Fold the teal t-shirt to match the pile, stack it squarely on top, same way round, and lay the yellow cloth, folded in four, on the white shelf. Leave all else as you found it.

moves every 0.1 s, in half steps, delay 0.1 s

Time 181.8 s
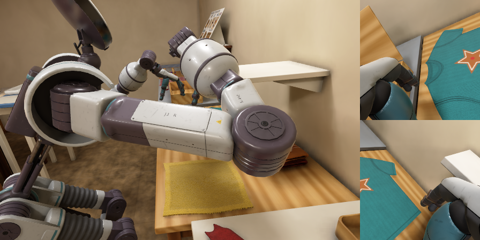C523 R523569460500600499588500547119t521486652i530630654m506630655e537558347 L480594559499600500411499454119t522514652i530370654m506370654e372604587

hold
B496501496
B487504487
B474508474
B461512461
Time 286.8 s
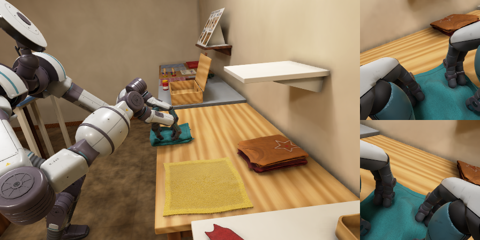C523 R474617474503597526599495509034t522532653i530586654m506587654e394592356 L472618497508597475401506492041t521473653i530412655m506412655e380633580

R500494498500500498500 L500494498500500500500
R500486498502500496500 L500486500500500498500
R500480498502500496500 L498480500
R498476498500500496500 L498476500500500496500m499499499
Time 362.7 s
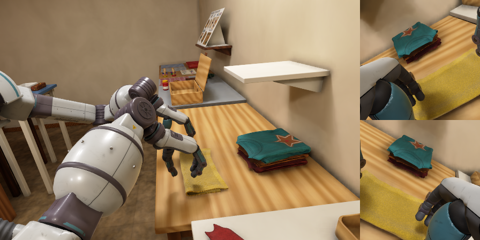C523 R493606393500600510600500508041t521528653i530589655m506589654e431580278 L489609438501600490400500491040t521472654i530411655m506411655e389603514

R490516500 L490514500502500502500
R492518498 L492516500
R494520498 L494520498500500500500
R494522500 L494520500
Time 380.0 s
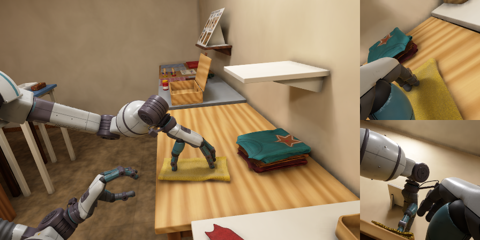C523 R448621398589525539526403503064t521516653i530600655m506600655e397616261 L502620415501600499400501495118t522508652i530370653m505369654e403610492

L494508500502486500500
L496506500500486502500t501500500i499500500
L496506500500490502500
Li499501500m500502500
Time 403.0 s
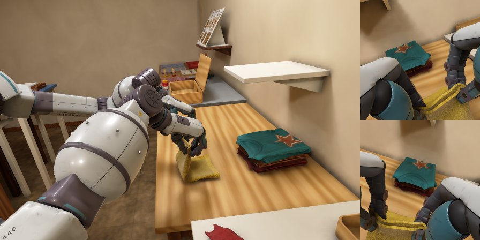C523 R499593404499595531600498509000t522547653i530568654m506566653e433569277 L497596426504595469400501492000t517455654i526435655m506436654e395593515

R514504500500500508500 L512506502500500508500
R508504500
L502500502
hold
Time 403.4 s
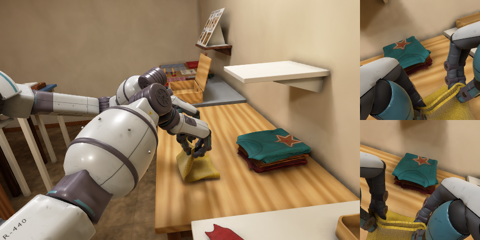C523 R502594404494595531600504509000t522547653i530568654m506566653e434568279 L499597426499595469400496492000t517455654i526435655m506436654e397592513

hold
hold
R502500500
R506502500500500502500 L504504502
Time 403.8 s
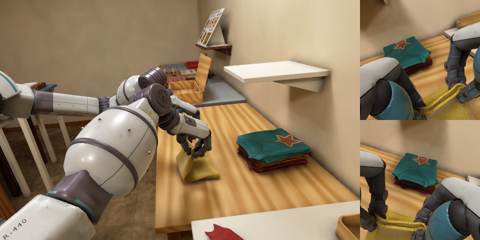C523 R502595404494595531600503509000t522547653i530568654m506566653e434568279 L500597426499595469400496492000t517455654i526435655m506436654e397592513

R510504500 L508506502500498502500
R510506500500500502500 L510506502498498504500
R510506500500500502500 L510506502
R512506500498500504500 L508506502500500502500
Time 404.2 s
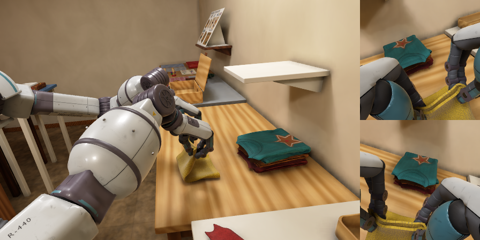C523 R504595404493595531600505509000t522547653i530568654m506566653e435568280 L501598426498595469401495491000t517455654i526435655m506436654e398593512

R512506500 L508506502
R510504500500498502500 L510506502500500504500
R510506500500498502500 L510506502500498504500
R510506500500500502500 L508506502
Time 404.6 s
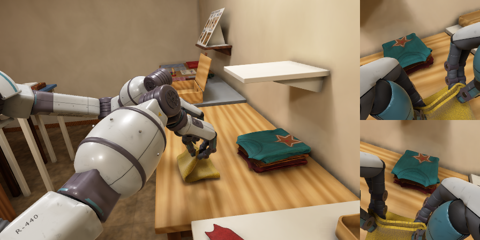C523 R506597404490595530599507510000t522547653i530568654m506566653e436568282 L503599427496595468401492491000t517455654i526435655m506436654e399593511

R510506500500500504500 L508506502500500502500
R510506502 L508506502500500504500
R510506502500500502500 L508506502
R510508500500498504500 L508508502500498502500
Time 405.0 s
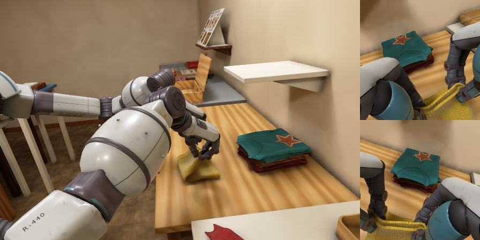C523 R508598405488595530599509510000t522547653i530568654m506566653e436569283 L505601427494595468401490490000t517455654i526435655m506436654e400592510

R510506500 L508508502500498504500
R510506500500500502500 L510508502
R510508500498500504500 L508506502500500502500
R510508500 L508506502500498502500
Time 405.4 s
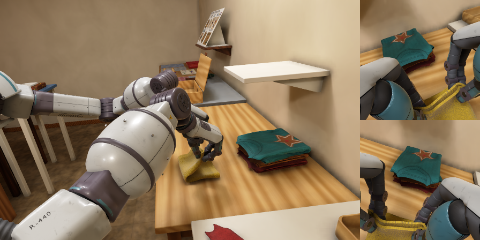C523 R510599405486594530599511511000t522547653i530568654m506566653e437569285 L507602427492594468401488489000t517455654i526435655m506436654e401593509

R508508500500498502500i499485495 L508506502500498504500
R508508500500498504500 L508508502
R510508500 L508508502500500504500
R508508502500500502500t502525491i500485494m500494498 L506510502500498504500
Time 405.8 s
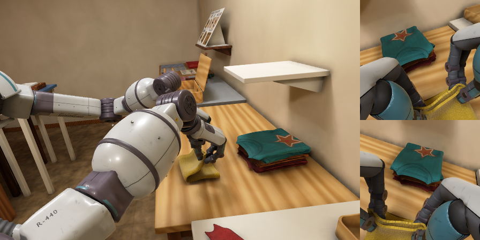C523 R512601405483594529598514512000t522546653i529567654m506566653e437570287 L508604427491594468402486488000t517455654i526435655m506436654e402593507

R506510502500500502500 L506508502
R506508500500500502500 L506508502500500502500
R506508500500500502500 L506508502
R506510500i499484494m501494497 L506510500500500502500e502496500
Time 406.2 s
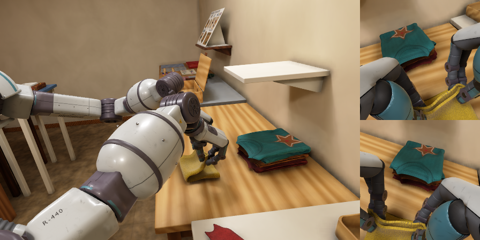C523 R513603406481594529598516512000t523546653i531567654m506565653e438570288 L510606428489594467402484488000t517455654i526435655m506436654e403593506

R506510500498498502500 L506512500
R506510502t501526490 L506510502500498502500
R506510502500500502500t501526490 L506510502
R506510502 L506510502
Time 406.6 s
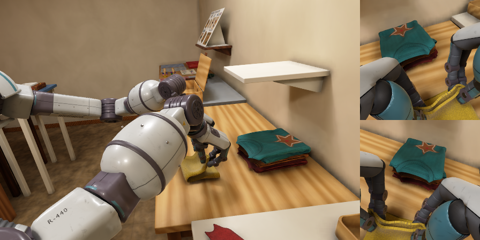C523 R514605406480594528598517512000t523546654i532567655m507565653e438571289 L511608428488594467402483487000t517455654i526436655m506436654e404593506

R506510500e502496502 L504510500500500502500
R506512500500500502500 L504510500
R504510502 L504510502
R504510502500498502500 L504512502
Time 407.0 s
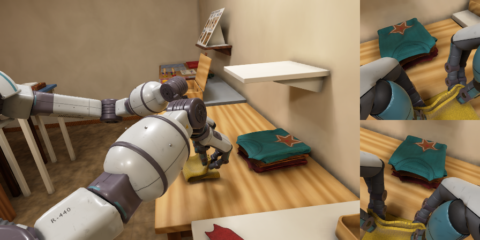C523 R516608406479593529598519512000t523546654i532567655m507565653e438571290 L512610428487594467403482487000t517455654i526436655m506436654e404593505

R504510502 L504510502500500502500
R504510500 L504510500
R504512500500500502500 L504510500500498502500
R502512500 L504512502
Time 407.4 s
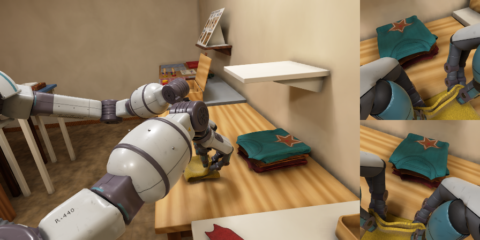C523 R516610406478593528597519513000t523546654i532567655m507565653e438572291 L513612428486593467403481487000t517455654i526436655m506436654e404594504

R502512502 L502512502
R502510500 L502512502498500502500
R500506500
R500502500500500502500
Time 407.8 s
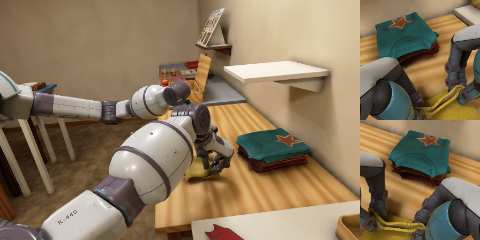C523 R517612406477593528597520513000t523546654i532567655m507565653e438573292 L513615429485593466403479486000t517455654i526436655m506436654e404595504

hold
R500500500
Li503519492
R502500500500500498500t501522492i498488495m500496498 L502500500t506475491i503515494m501506497
R504500500t499512497i498495498m499500500 L504500500502500498500t505484496i503507497m501503499
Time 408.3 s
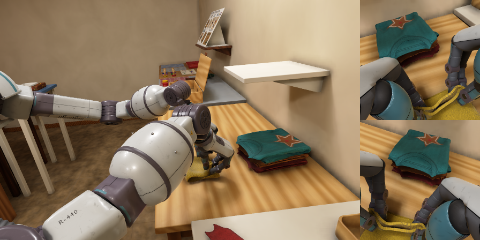C523 R517612407476593528597521513000t523546654i532567655m507565653e438573292 L513615429485593466403479486000t518455654i527436655m506436654e404595504

R504500500500498496500t498500499i498504500m499506501 L504500500502500496500t503496499i502497499m500496500
R504498500t499501500i499502500m500504501 L504498500500500496500t503495499i501499499m500499500
R506498500500500496500t499498500i500504500m500506501 L504498500500500496500t503499499i500497499m500496499
R506498502500500496500t499499500i500502500m500503501 L506498500t503497499i500500499m500499499
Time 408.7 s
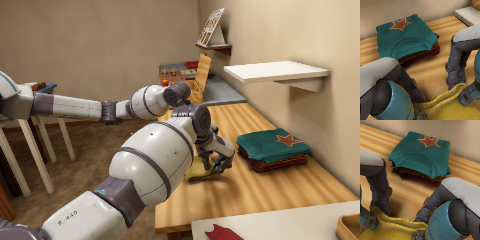C523 R518612406478594528597518514005t522545654i530570655m506570654e438574292 L514615429487593467403482486002t520454654i530431655m506432655e404595504

R504498502500500496500t499496499i500505499m500506500 L506500500500500496500t502501499i500497499m500495499
R506498500500500496500t500500499i500500499m500500499 L506498500t502500499i500499499m500497500
R506498500500500496500t500497500i500502500m500502500 L504498500502500496500t502504499i500495499m500495500
R504500500m500501500 L504498500502500496500i500497499m500499500
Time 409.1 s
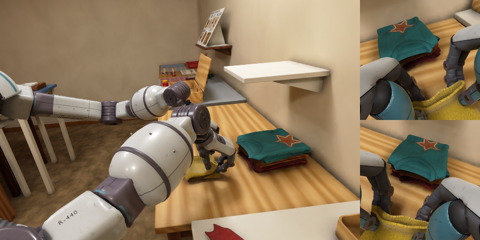C523 R519612407481594528598515514010t521543653i530574654m506574654e438574292 L516614429489594467402484486006t522454653i530428654m506428654e404595504

R504500500502500496500t500494500i500505500m500505500 L504500500500500496500t501507500i499494500m500496500
R504498500t500499500i500501500m500501500 L506500502500500496500t499504501i500497501
R504498500500500496500t500497500i500503500m500503500 L506498502t499506501i500495501m500494500
R506498502500500496500m500501500 L504498500502500498500t499503501i500498501m500497501
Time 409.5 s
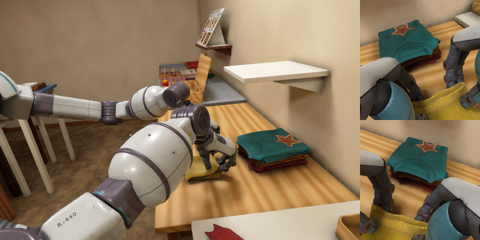C523 R520612407483594529598513514017t521539653i530576654m506577654e438574292 L517614429492594468402487486017t522461653i530423654m506424654e404596504

R506498502500500496500t500495500i500505500m500505500 L504498500502500496500t499505500i500496500m500495500
R506498500500500496500t501499500i500501500m500501500 L504500500500500496500t499501500i500499500m500499500
R504498500500500496500t501497500i500503500m500503500 L506500500500500496500t500503500i500497500m500497500
R504500500500500496500t500495500i500506500m500505500 L506498500500500496500t500506500i500494500m500494500
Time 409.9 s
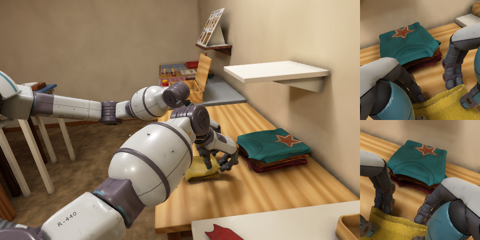C523 R522611407486595529599510514023t521536653i530580654m506580654e438574292 L518614429494595468401490486025t521464653i530419654m506419654e404596504

R506498500t500491500i500509500m500509500 L506496500t500509500i500491500m500491500
R506496500502500498500t500489500i500511500m500511500 L506496502500500498500t500511500i500490500m500489500
R506492500t500491500 L506492502500500496500i500493500m500493500
R506490500500500496500 L506490500
